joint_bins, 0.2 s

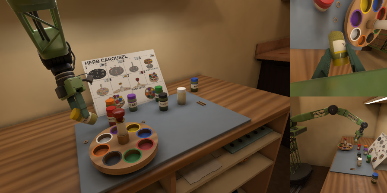R joints -2 71 49 -6 83 64, 1054 3 109, -39 -11 -91, -79 -47 40, 43. Torso joints 816. Base. Camera 511 -13 372, 85 -37 -39, -44 -89 -11

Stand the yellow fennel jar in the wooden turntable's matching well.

140 125 134 145 140 87 93 128 128 128 128
